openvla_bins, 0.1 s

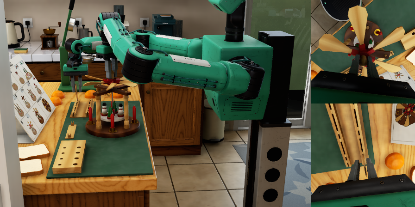R -375 -67 1993, 0 96 29, -100 2 -9, 19. L -174 -115 1659, 0 95 32, -65 24 -72, 20. Base. Camera 632, 1 -95 -30

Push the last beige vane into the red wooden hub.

128 128 128 128 128 128 1 128 128 128 128 128 128 22 128 128 128
